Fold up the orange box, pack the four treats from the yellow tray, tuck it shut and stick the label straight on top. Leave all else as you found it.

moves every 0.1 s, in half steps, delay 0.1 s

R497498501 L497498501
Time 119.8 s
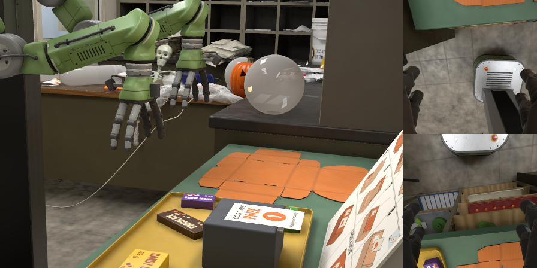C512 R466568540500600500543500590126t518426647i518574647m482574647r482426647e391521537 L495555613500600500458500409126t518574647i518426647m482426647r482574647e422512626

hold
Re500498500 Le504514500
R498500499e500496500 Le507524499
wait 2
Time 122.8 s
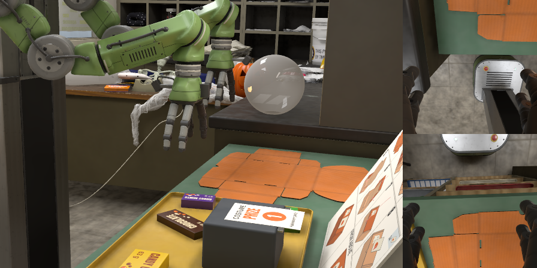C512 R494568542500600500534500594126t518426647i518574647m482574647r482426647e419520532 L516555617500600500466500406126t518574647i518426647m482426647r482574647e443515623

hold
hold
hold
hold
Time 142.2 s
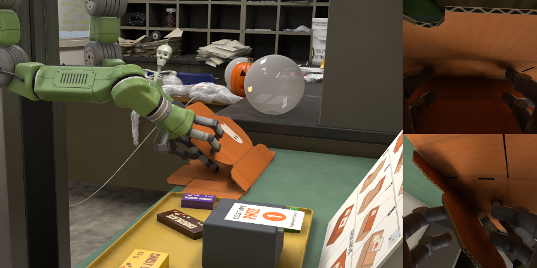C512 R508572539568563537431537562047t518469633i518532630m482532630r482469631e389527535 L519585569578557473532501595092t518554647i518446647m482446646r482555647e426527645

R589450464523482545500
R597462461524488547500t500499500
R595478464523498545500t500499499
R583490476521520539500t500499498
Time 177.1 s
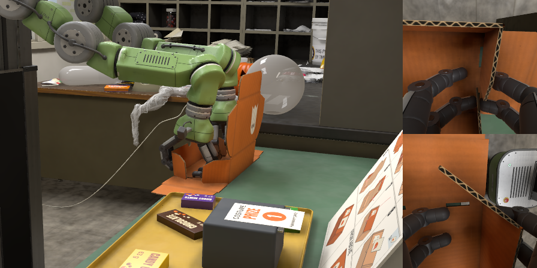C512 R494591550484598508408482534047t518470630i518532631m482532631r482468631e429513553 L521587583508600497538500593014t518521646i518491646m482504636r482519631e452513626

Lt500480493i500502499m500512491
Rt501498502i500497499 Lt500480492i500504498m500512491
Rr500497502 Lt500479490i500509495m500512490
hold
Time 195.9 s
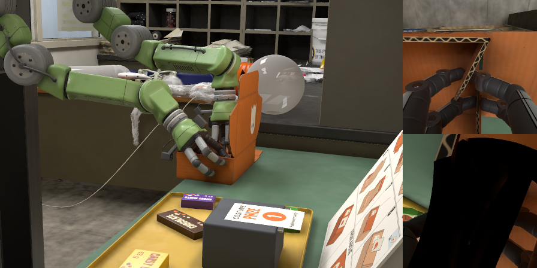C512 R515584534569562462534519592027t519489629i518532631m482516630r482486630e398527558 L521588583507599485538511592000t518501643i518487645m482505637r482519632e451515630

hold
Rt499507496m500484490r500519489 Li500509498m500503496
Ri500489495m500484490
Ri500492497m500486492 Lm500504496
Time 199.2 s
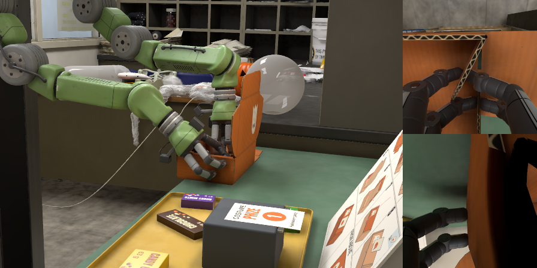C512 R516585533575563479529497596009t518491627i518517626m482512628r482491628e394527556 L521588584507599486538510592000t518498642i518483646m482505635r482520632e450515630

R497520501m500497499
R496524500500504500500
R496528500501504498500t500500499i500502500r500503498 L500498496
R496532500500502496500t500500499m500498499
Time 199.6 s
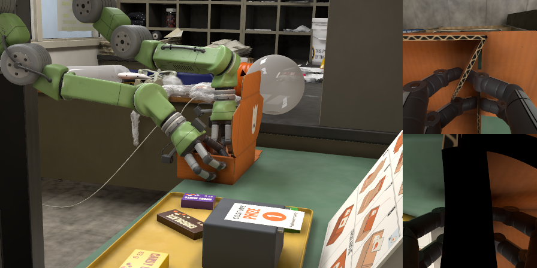C512 R516586534572563473533502594016t518490629i518522629m482512628r482490629e396527556 L521588584508599486538510592000t518498642i518483646m482505635r482520632e450515630

R496536500r500502499
R495540497498504495500t500501500i500501500m500498500
R495544497497506492500m500499500
Rt500501500
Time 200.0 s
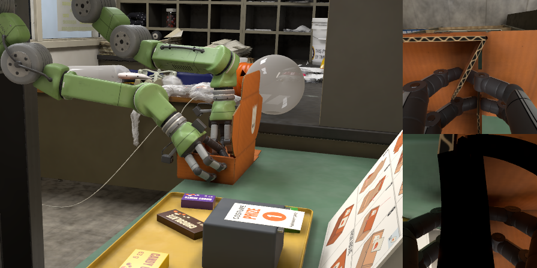C512 R516587534572565475532500595019t518489628i518524629m482512628r482489628e397526556 L521588584508599486538510592000t518498642i518483646m482505635r482520632e450515630

hold
hold
hold
hold
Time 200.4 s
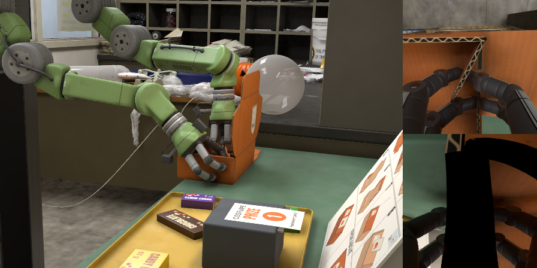C512 R516587534571565474532504595019t518489629i518524629m482512628r482489628e398526556 L521587584508599486538510592000t518498642i518483646m482505635r482520632e450515630

R496528498504506487500t500503498i500496498m500494497r500507496
R498516499t500507496i500489496m500489494r500513493
R501504498501504489500t500508495i500489495m500488493r500513492
R501492498495500491500t500511495i500490496m500486493r500516492
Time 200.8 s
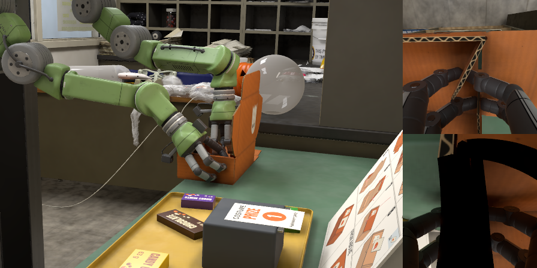C512 R516587534571566476533499595015t518489629i518520628m482511628r482489628e397526556 L521588584507599486538510592000t518498642i518483646m482505635r482520632e450515630

R502490501i500495498
Ri500498500m500485492
Rm500484491r500515490
hold
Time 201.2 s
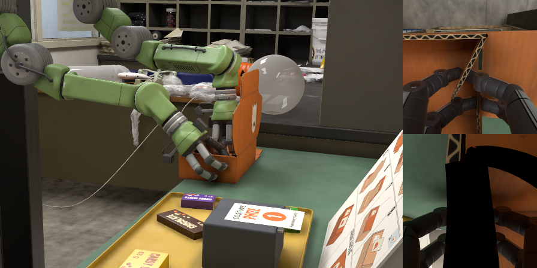C512 R517586534572564475532500595005t518492629i518513625m482512629r482491629e396527556 L522587584508599486538510592000t518498642i518483646m482505635r482520632e450515630

R496498503m500483490 L495500496
R489498495 L490500488
R483496485 L481500480
R478496480501502498500 L477498475
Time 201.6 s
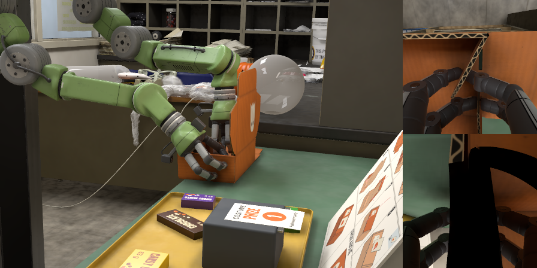C512 R516586533573564475532501595005t518492630i518513625m482512629r482491629e395527556 L521587583508599486538510592000t518498642i518483646m482506635r482520632e450515630

R478496482 L477498478
R487496491 L487498485
L495498493498500499500
hold
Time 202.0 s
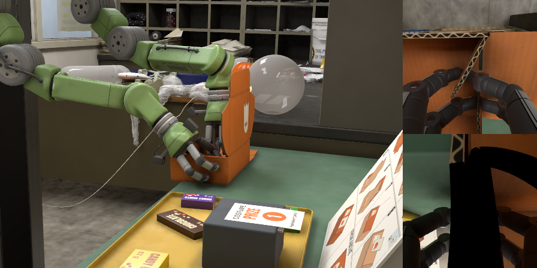C512 R511585529573563474533500595005t518492630i518513625m482512629r482491629e391527556 L517587579508599486538510592000t518498642i518483646m482506635r482520632e447516629

hold
R501502503 L499496497501498498500t500501495i500495493m500485499r500510498
R501506503t500509492i500497498m500482488r500516488 L499496497503496495500t501529492i500483479m500452494r500515498
R501508503i500496498 L500496500504494493500t501545486i500481480m500452490r500516498
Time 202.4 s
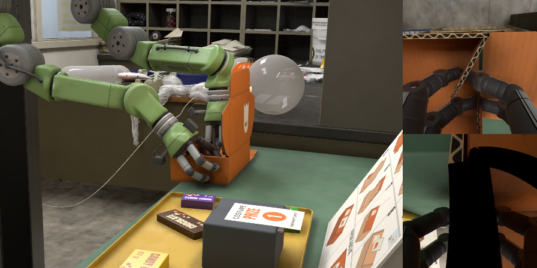C512 R512586529573563474533501595005t518492630i518513625m482512629r482491629e392527556 L517587579508599486538510592000t518498641i518482645m482504634r482521631e447516629

R499512502t500509493m500481488 L499496502504494495500t500531499i500479506m500500496r500493499
R499516502m500482489 L502496501504496495500t500508495i500496500m500498499r500501500
R499520502 L503498499504496495500t500497500i500503499m500500502r500500501
R499520502 L506494496500498500500t500497498m500492500
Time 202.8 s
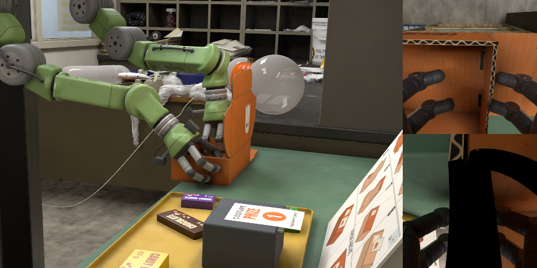C512 R512586529573564475533500595005t518492629i518513625m482512629r482491629e393527556 L517587579513599489535505594057t519535634i518462637m482476630r482529630e446516628

L512490495497500505500t500499499r500502500
L515490492496500509500m500499500
L517490488495500511500t500499499
L523492480493500510500
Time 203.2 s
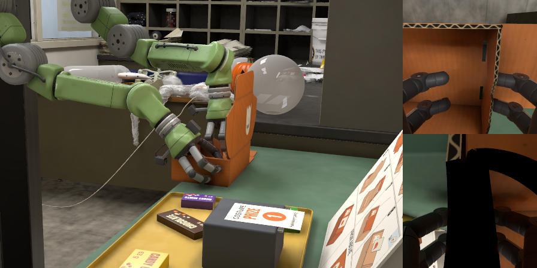C512 R512587529572565476532500595005t518492629i518513625m482512629r482491629e394527556 L519585577510599488534508594048t519532631i518468631m482468630r482534631e449514627

L525492468492500507500r500499500
L510492456491500505500r500498500
L493494450489500504500r500497500
L483496449487502503500r500496499
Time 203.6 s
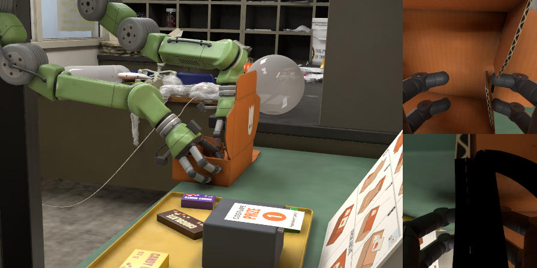C512 R513587529571565475533500594005t518492629i518513625m482512629r482491629e394527556 L523583571505598483533515593047t519531631i518468631m482468630r482535631e456509622

L482496451487502503500r500495499
L490498471
hold
hold
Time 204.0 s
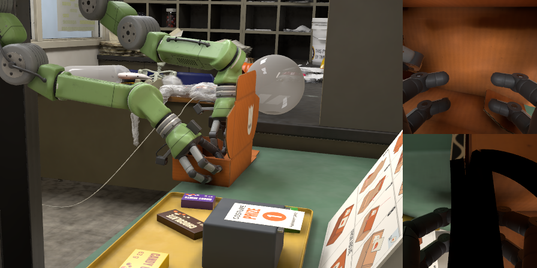C512 R513587529571565475533500594005t518492629i518513625m482512629r482491629e394527556 L520583561502597476533522592047t519531631i518468631m482468630r482531630e457508620

hold
hold
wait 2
L501500503
L506500521505500498500r500500501
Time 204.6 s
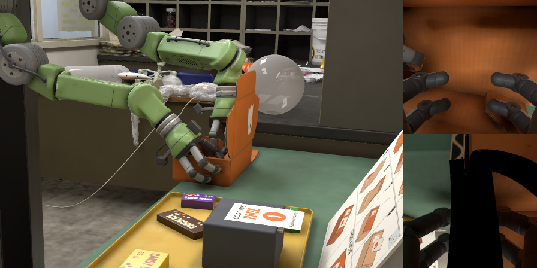C512 R513587529571565475533500595005t518492629i518513625m482512629r482491629e394527556 L520583561502597475533522592047t519531631i518468631m482468630r482531630e457508620

L514502540508500497500r500501500
L519502556513500497500
L520492563513500495500r500501500
L508456546511500496500
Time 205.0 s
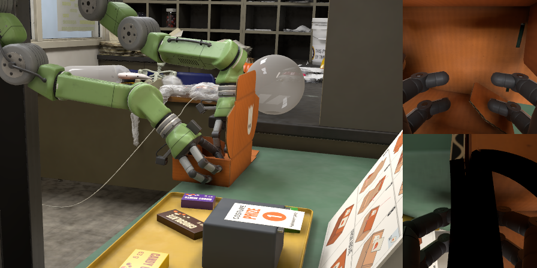C512 R513587529571565475533500595005t518492629i518513625m482512629r482491629e394527556 L523583569504598481533517593048t519532631i518468631m482468630r482531630e457509622

L495426529506504496500
L489438541509524491500
L485468562512546484500
L485484571514558480500
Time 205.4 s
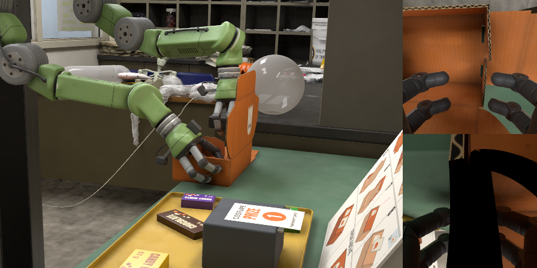C512 R513587529572565475532500595005t518492629i518513625m482512629r482491629e394527556 L523571579508599487541509591048t519532631i518468631m482468630r482531631e452510627

L488486574516560481500
L487486576516558481500
L486488573514558480500
L486504560515558478500
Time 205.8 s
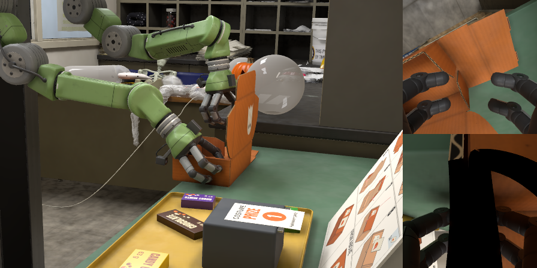C512 R513587530572565475532500595005t518492629i518513625m482512629r482491629e394527556 L521567595519598491576491565048t519532631i518468631m482468630r482531631e441516636

L489518550515556474500
L489526546515556474500
L490528544515556474500
L491528545515556474500
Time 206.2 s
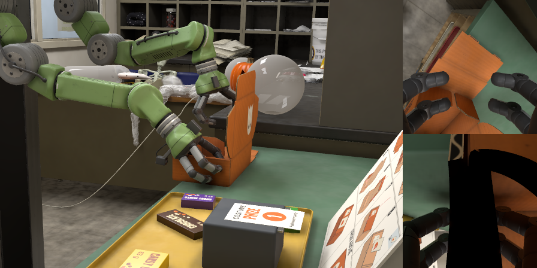C512 R513587530572565475532500595005t518492629i518513625m482512629r482491629e394527556 L518570607533594490592470525048t519532631i518468631m482468630r482531631e428522644

L490532544516556472500
L484556532523550471500
L480574522528542471500
L487550509518526482500
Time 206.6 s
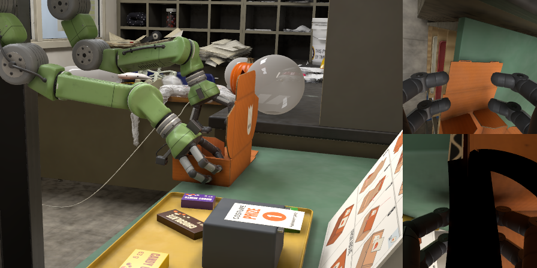C512 R513587530572565475532500595005t518492629i518513625m482512629r482491629e394527556 L516579616546588486586452482048t519532631i518468631m482468630r482531631e415527650

L495518502508508493500
hold
L499502497500500500500
L501500498
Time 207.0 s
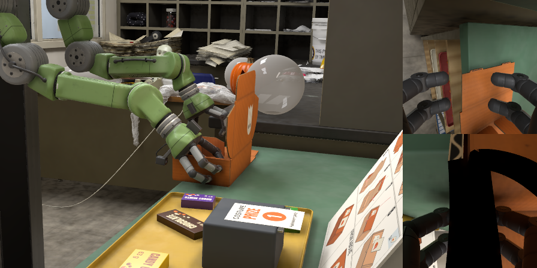C512 R513587530572565475532500595005t518492629i518513625m482512629r482491629e394527556 L515585618552585488579447468048t519532631i518468631m482468630r482531631e410528652

hold
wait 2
L504530502501498498500
L510556503503498499500
L521540497
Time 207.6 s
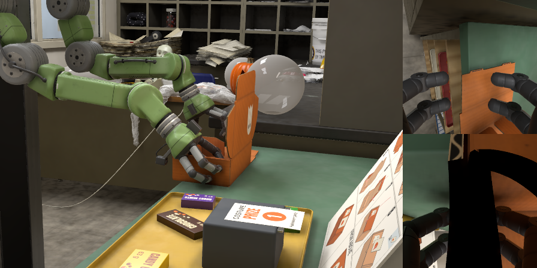C512 R513587530572565475532500595005t518492629i518513625m482512629r482491629e394527556 L515588618552584488579447468048t519532631i518468631m482468630r482531631e411529651

L534512490
L537502487
L537496487
L524474492
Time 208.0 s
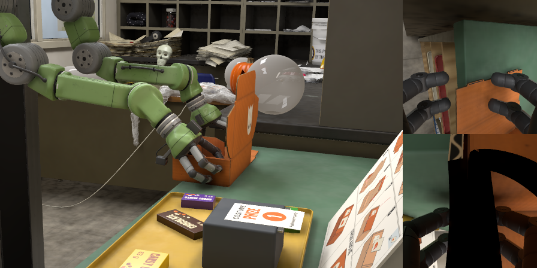C512 R513587530572565475532500595005t518492629i518513625m482512629r482491629e394527556 L522593616552585489579447468048t519532631i518468631m482468630r482531631e418529649

L511450496497500501500
L506440496495500502500
L505438494492500503500
L502442487492500503500
